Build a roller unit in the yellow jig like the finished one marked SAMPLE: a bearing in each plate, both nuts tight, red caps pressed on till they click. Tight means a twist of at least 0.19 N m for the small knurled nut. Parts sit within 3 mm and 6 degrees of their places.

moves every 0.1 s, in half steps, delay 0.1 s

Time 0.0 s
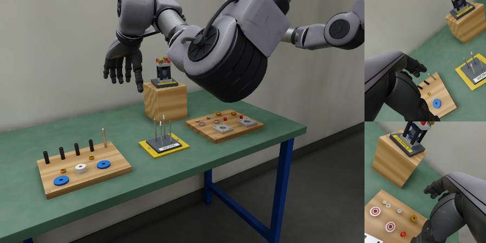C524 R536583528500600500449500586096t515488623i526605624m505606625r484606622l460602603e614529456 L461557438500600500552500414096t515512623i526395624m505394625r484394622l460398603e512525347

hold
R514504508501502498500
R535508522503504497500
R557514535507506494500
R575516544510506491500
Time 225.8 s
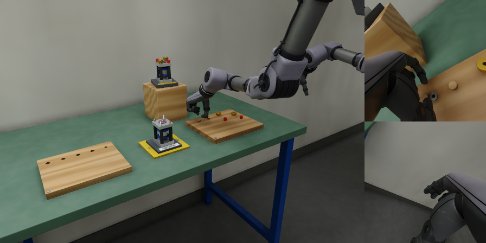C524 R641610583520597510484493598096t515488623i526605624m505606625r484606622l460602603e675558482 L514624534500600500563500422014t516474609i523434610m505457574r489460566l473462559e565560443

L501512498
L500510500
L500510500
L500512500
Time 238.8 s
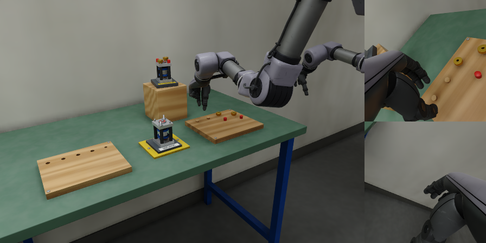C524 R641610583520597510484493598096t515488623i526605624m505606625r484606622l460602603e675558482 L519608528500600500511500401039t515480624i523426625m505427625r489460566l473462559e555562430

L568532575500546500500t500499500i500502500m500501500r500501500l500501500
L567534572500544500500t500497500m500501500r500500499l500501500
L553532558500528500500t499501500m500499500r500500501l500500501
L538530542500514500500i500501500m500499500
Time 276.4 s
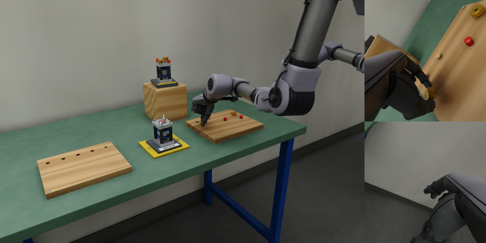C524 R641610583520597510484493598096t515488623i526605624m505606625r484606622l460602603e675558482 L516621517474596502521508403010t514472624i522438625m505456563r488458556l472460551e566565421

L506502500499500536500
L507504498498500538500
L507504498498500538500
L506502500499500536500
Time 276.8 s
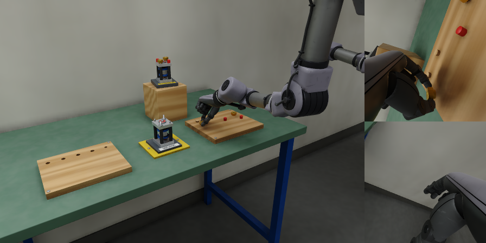C524 R641610583520597510484493598096t515488623i526605624m505606625r484606622l460602603e675558482 L516621517449586500518511402010t514472624i522438625m505456563r488458556l472460551e575566422

L506506502498500538500t504487497m500499500
L504510501497500535500
L504512501499500532500
L502508501500502522500
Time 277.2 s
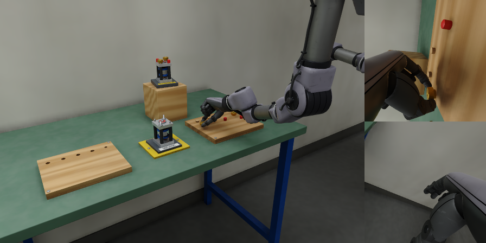C524 R641610583520597510484493598096t515488623i526605624m505606625r484606622l460602603e675558482 L517623518428569498516514402011t515472624i522438625m505455563r488458556l472460551e577566422

L502504501501502509500
hold
hold
hold
L498502499
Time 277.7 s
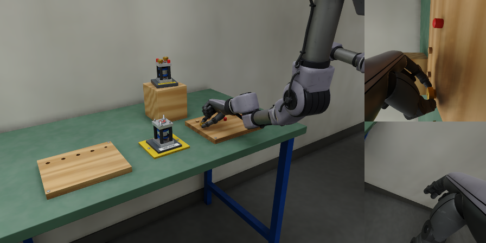C524 R641610583520597510484493598096t515488623i526605624m505606625r484606622l460602603e675558482 L517623518423564499514515402011t516472624i522438625m505455563r488458556l472460551e577566422

L498504499
L500506500
L502508501
L500506500
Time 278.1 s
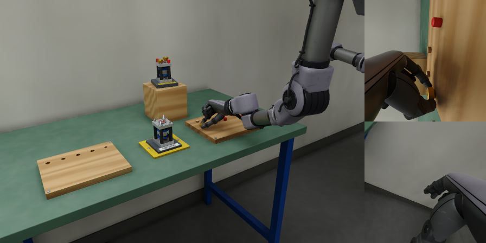C524 R641610583520597510484493598096t515488623i526605624m505606625r484606622l460602603e675558482 L517624518424564499514515402011t516472624i522438625m505455563r488458556l472460551e576566422

L500498500
hold
hold
Lt501486496
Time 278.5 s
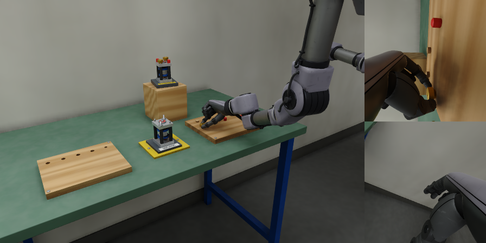C524 R641610583520597510484493598096t515488623i526605624m505606625r484606622l460602603e675558482 L517624518424564499514515402011t516472624i522438625m505455563r488458556l472460551e576566423

L500500500
hold
Lt502491498i499508498
Lt501498500i500502500
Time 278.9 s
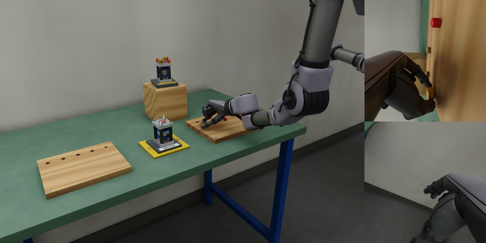C524 R641610583520597510484493598096t515488623i526605624m505606625r484606622l460602603e675558482 L517624518424564499514515402010t514472624i522438625m505455563r488458556l472460551e576566423

Lt501501500i500500499
Li500500499
Lt500501500i500499500
Lt500501500
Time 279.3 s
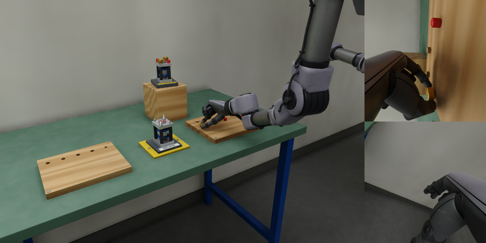C524 R641610583520597510484493598096t515488623i526605624m505606625r484606622l460602603e675558482 L517624518424564499514515402013t515474624i522437625m505455563r488458556l472460551e576566423

Lt500504500i500497500
Lt500505500i500494500m500501504r500501504l500501503
Lm500500506r500501505l501502505
Li500496500m500500506r500501505l501502506
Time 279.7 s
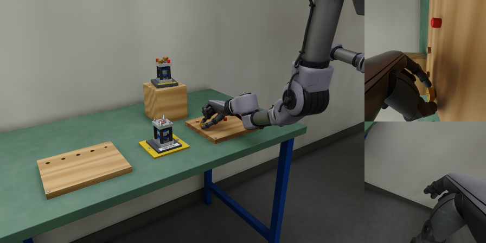C524 R641610583520597510484493598096t515488623i526605624m505606625r484606622l460602603e675558482 L517624518424564499514515402018t515477624i522433625m505455564r488458557l472460552e576566423

Li500498500m500500506r500501505l500501505
Lm500501505r500501505
hold
Lm500501502l500500501
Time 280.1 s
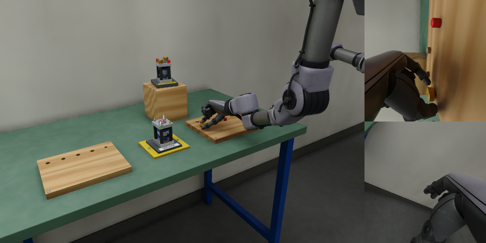C524 R641610583520597510484493598096t515488623i526605624m505606625r484606622l460602603e675558482 L517624518424564499514515402022t515479624i523429625m505456572r489460564l473462558e576566423

L500496500
L500484500
L500472500
L500464500
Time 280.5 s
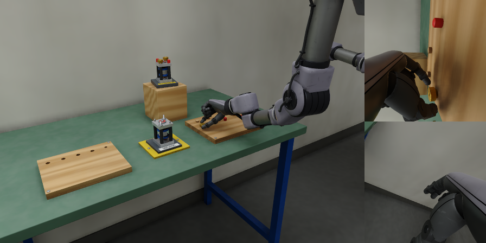C524 R641610583520597510484493598096t515488623i526605624m505606625r484606622l460602603e675558482 L517623518424564499514515402022t515479624i523429625m505457574r489460566l473462559e577566422

L500466500
L500480500
hold
hold
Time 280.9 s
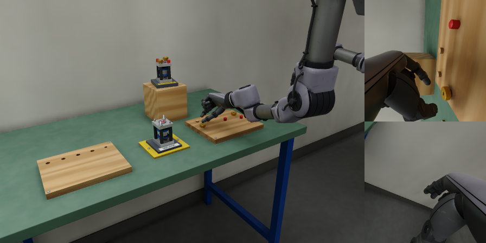C524 R641610583520598510484493598096t515488623i526605624m505606625r484606622l460602603e675558482 L517616518424565499514515402022t515479624i523429625m505457574r489460566l473462559e579566421

hold
Lt500501500i500497501m500500502
Lt500510501i501487502m500498515
Lt500522501i502476501m500484536
Lt500528499i502475499m500453546
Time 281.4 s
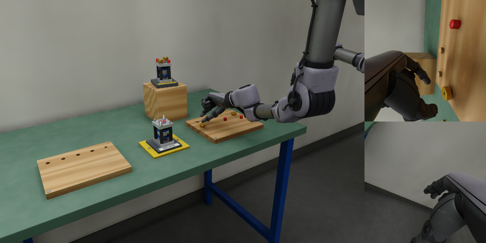C524 R641610583520597510484493598096t515488623i526605624m505606625r484606622l460602603e675558482 L517616518424564499514515402027t515482625i523424627m505457579r489460566l473462559e579566421

Lt501523497i502480497m500442532
Lm500461511
Lm500479500
hold
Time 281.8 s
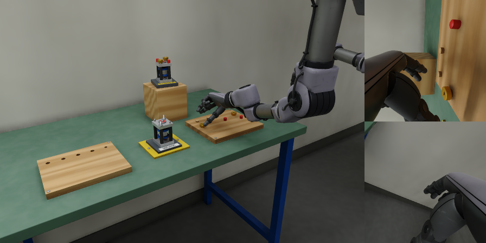C524 R641610583520597510484493598096t515488623i526605624m505606625r484606622l460602603e675558482 L517616518424564499514515402096t515511623i526396625m505402626r489460566l473462559e579566421

hold
hold
hold
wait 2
L496498499498496482500t500495501i500501500m500501500
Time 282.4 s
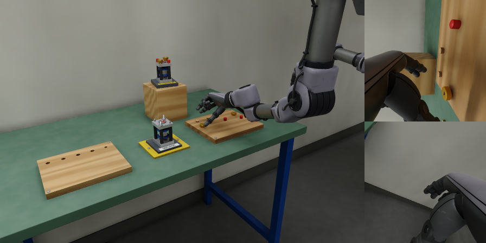C524 R641610583520597510484493598096t515488623i526605624m505606625r484606622l460602603e675558482 L517616518424564499514515402096t515513623i526395625m505394625r489460566l473462559e579566421

L494498500500490461500t500490502i500504501m500505500
L493496502502486445500t499488501i499507500m500508500
L494498500504484438500t499489500i499509500m500510500
L494500500507484432500t500489500i499509500m500510500
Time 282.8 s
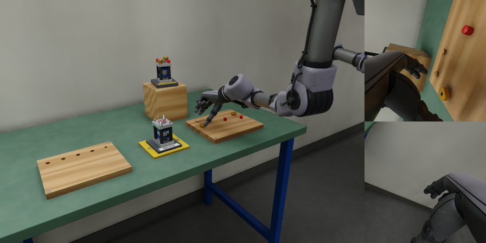C524 R641610583520597510484493598096t515488623i526605624m505606625r484606622l460602603e675558482 L516617517447585495526510404085t515501624i525402625m505400625r489460566l473462559e579566423

L492502499508486433500t500490500i499509500m500511500
L494500500510486440500t500489500i499510500m500511500
L494500500508488450500t500489500i499511500m500511500
L498500499505492470500t500489500i499511500m500510500
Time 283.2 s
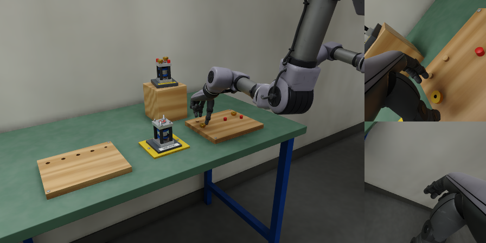C524 R641610583520598510484493598096t515488623i526605624m505606625r484606622l460602603e675558482 L516618517491600498538502408059t515488624i524414625m505414625r489460566l473462559e567565423

L498500499t500492500i499510500m500510500
L502502501501500498500t500498500i500505500m500505500
Lt500498500i500505500m500505500
Lt500499500i500501500m500501500
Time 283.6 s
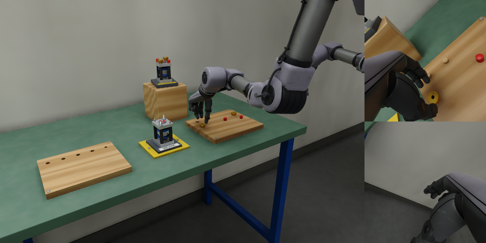C524 R641610583520597510484493598096t515488623i526605624m505606625r484606622l460602603e675558482 L517618517500600499540500408039t515480624i523426625m505425625r489460566l473462559e562564423

Lt500494499i500503500m500503500r500500499l500500499
Lt500499500r500500501l500500501
Lt500497500i500502500r500501500l500500499
Lt500502500r500500501l500500501
hold
Lt500502500
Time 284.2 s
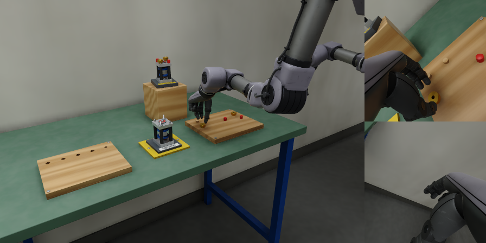C524 R641610583520597510484493598096t515488623i526605624m505606625r484606622l460602603e675558482 L517618517500600500540500408034t515477624i523429625m505428625r489460566l473462559e562564423

Li500499500
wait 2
L498512499
L498526499
L500530500
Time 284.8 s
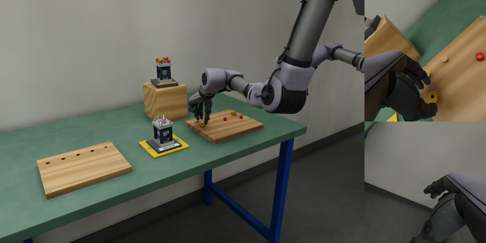C524 R641610583520597510484493598096t515488623i526605624m505606625r484606622l460602603e675558482 L516620517500600499540500408035t515478624i523428625m505428625r489460566l473462560e562564423

L500528500
L500516500
L500506500
hold
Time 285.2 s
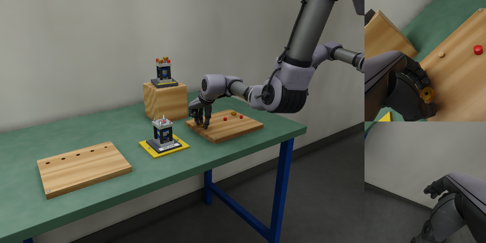C524 R641610583520597510484493598096t515488623i526605624m505606625r484606622l460602603e675558482 L516624517500600500540500408035t515478624i523428625m505428625r489460566l473462560e562564424

hold
Lt500499500i500501500m500501500
Lt500496500i500505500m500504500
Lt500496500m500504500
Lt500496500i500505500m500504500
Lt500497500i500505500m500504500
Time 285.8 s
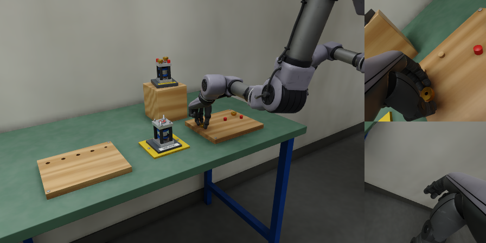C524 R641610583520597510484493598096t515488623i526605624m505606625r484606622l460602603e675558482 L516624517500600500540500408028t515475624i522432625m505432625r489460566l473462560e562564424

Lt500497500i500505500m500504500
Lt500497500i500505500m500505500
Lt500496500i500501500m500505500
Lt500501500m500505500
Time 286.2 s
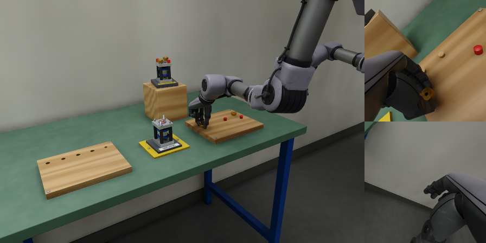C524 R641610583520597510484493598096t515488623i526605624m505606625r484606622l460602603e675558482 L516624517500600500540500408021t515472624i522437626m505437625r489460566l473462560e562564424

L500500500501500498500t501495499i500504499m500501499r500500499l500500499
Lt501488497i499507498m500503498r500500497l500500497
Lt501490498i500505499
Lt501490497r500500497l500500497
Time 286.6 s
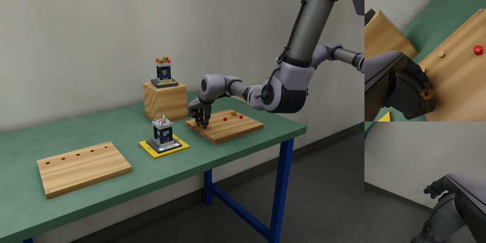C524 R641610583520597510484493598096t515488623i526605624m505606625r484606622l460602603e675558482 L516624517500600500540500408019t515471624i522438625m505437625r489460564l473462558e562564424

L500492500t501489497i500506498m500504498r500500497l500500498
L500482500t501488497i499507498m500506498r500500497l500500498
L500474500r500500497l500500498
L499474502r500499497l500500498
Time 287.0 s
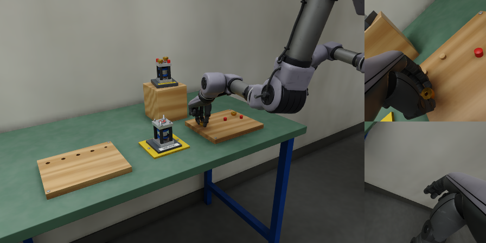C524 R641610583520597510484493598096t515488623i526605624m505606625r484606622l460602603e675558482 L516622517500600500540500408018t515471624i522438625m505438625r489460561l473462555e562564423

L500482500t501488497l500499498
Lt501489497m500505498r500499497l500499498
Lr500499498l500499498
hold
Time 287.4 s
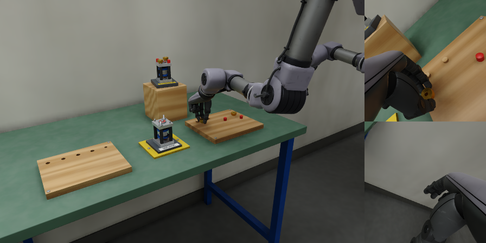C524 R641610583520597510484493598096t515488623i526605624m505606625r484606622l460602603e675558482 L516619517500600500540500408018t515471624i522438625m505438625r488458557l473461553e561564423

L498498499500498500500
L489484496500490500500r500499499l500499499
L478468490500478500500
L463456480499462502500
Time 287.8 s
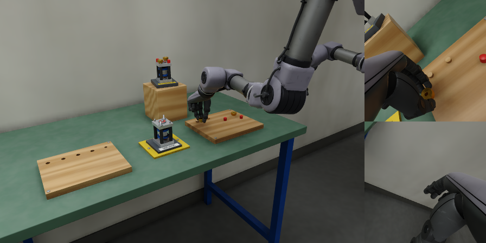C524 R641610583520597510484493598096t515488623i526605624m505606625r484606622l460602603e675558482 L515617517501600500545500411018t515471624i522438625m505438625r488457556l472461551e561564422

L451452471499450502500
L443452465500442500500t501488497
L440454467500440500500t501486497i499508498m500506498
L436454465499438502500t502485496m500507497
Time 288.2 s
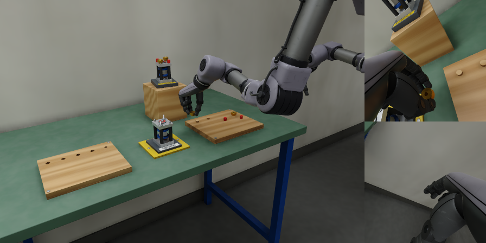C524 R641610583520598510484493598096t515488623i526605624m505606625r484606622l460602603e675558482 L504607510500600500575500433018t515471624i522438625m505438625r488457556l472460551e558563420

L436458465499438502500t502484495i499509497
L435462463499440502500
L433464462500440500500
L432470464498440499500
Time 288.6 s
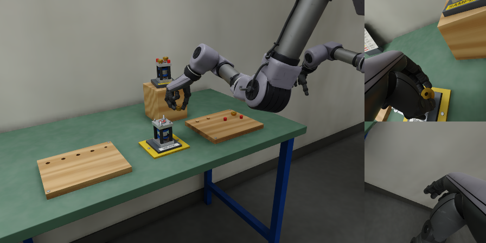C524 R641610583520598510484493598096t515488623i526605624m505606625r484606622l460602603e675558482 L491598502500600501596501473018t515471624i522438625m505438625r488457556l472460551e551561421

L432478464497442501500
L446496469497456501500
L462512477500472500500
L479516488500484500500
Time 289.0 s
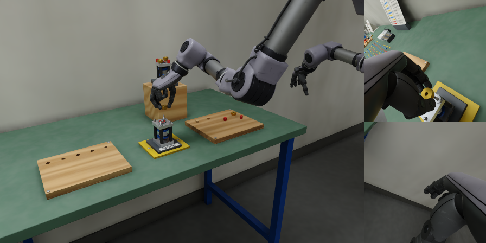C524 R641610583520598510484493598096t515488623i526605624m505606625r484606622l460602603e675558482 L478595495500600500600500510018t515471624i522438625m505438625r488457556l472460551e542557425

L489510494
hold
L498502499497498501500
L498500499
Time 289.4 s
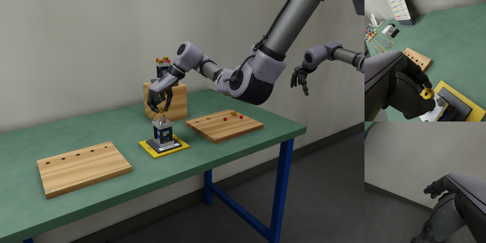C524 R641610583520597510484493598096t515488623i526605624m505606625r484606622l460602603e675558482 L476597494500600500599500515018t515471624i522438625m505438625r488457556l472460551e541557425

L500498500500500500500
hold
L500500500
hold
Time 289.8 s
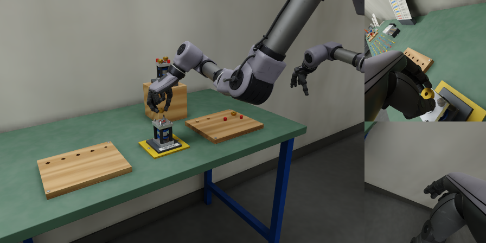C524 R641610583520597510484493598096t515488623i526605624m505606625r484606622l460602603e675558482 L476597493499600500599501515018t515471624i522438625m505438625r488457556l472460551e541557426

L503502503
L506504507
L506506507
L506506507501500498500
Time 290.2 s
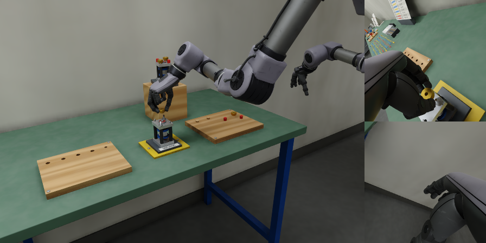C524 R641610583520597510484493598096t515488623i526605624m505606625r484606622l460602603e675558482 L476598495499600500599501515018t515471624i522438625m505438625r488457556l472460551e541557427

L505508504
L505510504
L503510503
L499510502
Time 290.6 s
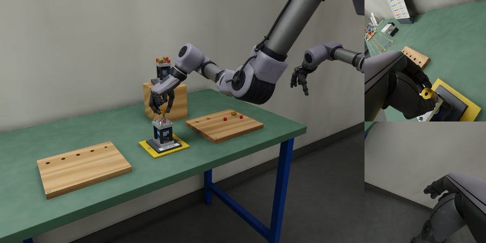C524 R641610583520597510484493598096t515488623i526605624m505606625r484606622l460602603e675558482 L478600495500600500599500515018t515471624i522438625m505438625r488457556l472460551e543557428

L498510499
L500512500
L500512500
L500510500
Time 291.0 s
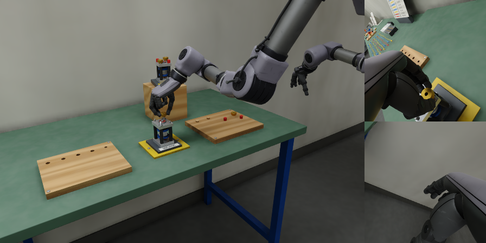C524 R641610583520597510484493598096t515488623i526605624m505606625r484606622l460602603e675558482 L477602495500600500599500515018t515471624i522438625m505438625r488457556l472460551e543558428

L500506500
hold
hold
L500500500
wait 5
L500500500500520500500t502483495
L500500500500542500500t502482495
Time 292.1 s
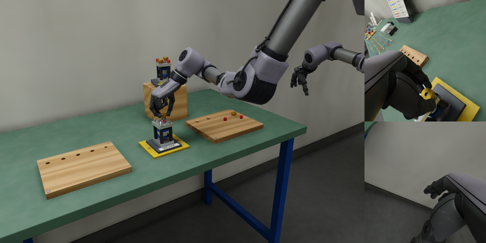C524 R641610583520597510484493598096t515488623i526605624m505606625r484606622l460602603e675558482 L477603496500600500599500515018t515471624i522439625m505438625r488457556l472460551e544558428

L500500500502568501500
L500500500502588501500
L501500498500598500500
L501500498500598500500
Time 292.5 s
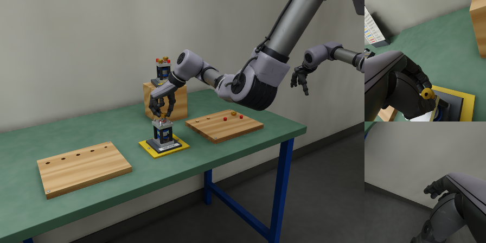C524 R641610583520598510484493598096t515488623i526605624m505606625r484606622l460602603e675558482 L478603496500600500595500469018t515471624i522439625m505438625r488457556l472460551e539557415

L501500498501600498500
L501500498501600498500
L501500498503598499500
L501502498503594499500
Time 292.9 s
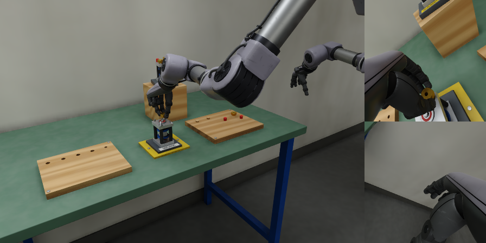C524 R641610583520598510484493598096t515488623i526605624m505606625r484606622l460602603e675558482 L478603495500600499549500413018t515471624i522438625m505438625r488457556l472460551e526547402

L499502497501592498500
L499502497498592499500
L499500497500594500500
L499500497501600498500
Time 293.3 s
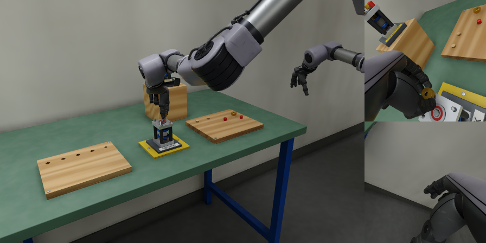C524 R641610583520597510484493598096t515488623i526605624m505606625r484606622l460602603e675558482 L478603495499600500482499402017t516470624i522438625m505438625r488457556l472460551e516538406

L497502497499600497500
L499500497498598499500
L501500498498568499500t500484495i499511497m500508497
L503500499498528499500
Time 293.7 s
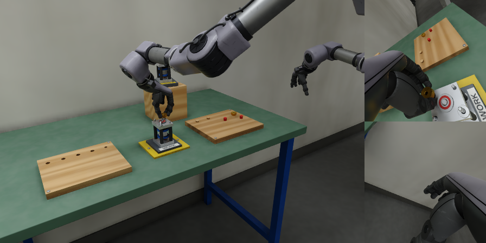C524 R641610583520597511484493598096t515488623i526605624m505606625r484606622l460602603e675558482 L478603495499600501421500438017t516469624i522437626m505437625r488457556l472460551e514536429

L501500498498506499500
hold
L500500500
Lt501486496i499509497m500507498
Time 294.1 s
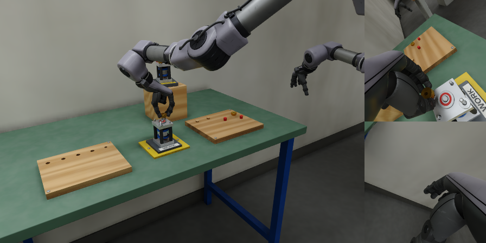C524 R641610583520597510484493598096t515488623i526605624m505606625r484606622l460602603e675558482 L478603495500600501414500448017t515470624i522438626m505437625r488457556l472460551e515535435

L500500500500496500500t500494499i500504499m500503499
L500500500500492500500t500501500i500499500m500499500
L500500500500488500500
L500500500500484500500i500499500m500499500
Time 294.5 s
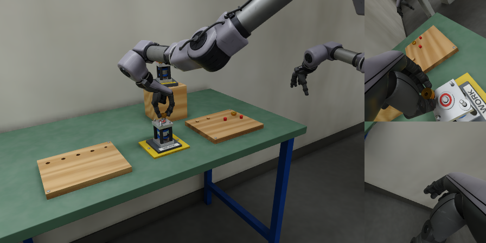C524 R641610583520597510484493598096t515488623i526605624m505606625r484606622l460602603e675558482 L478603495500600501416500445020t515472625i522437626m505436625r488457556l472460551e515535434

L500500500500476500500t500500499i500499500m500499500
L500500500500468500500t500502500i500498500m500498500
L500500500500446500500t500504500i500496500m500496500
L500500500500422500500m500497500
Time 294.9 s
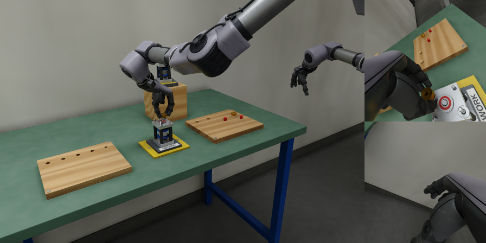C524 R641610583520598510484493598096t515488623i526605624m505606625r484606622l460602603e675558482 L478603495500600500430500428024t515473624i522435626m505434625r488457556l472460551e514537427

L503502499500410500500t500501500i500497500r500501503l500501503
L502500501502406501500r500503506l501502505
L501500503502406501500r500503507l501502505
L500500504502406501500r500501506l500501505
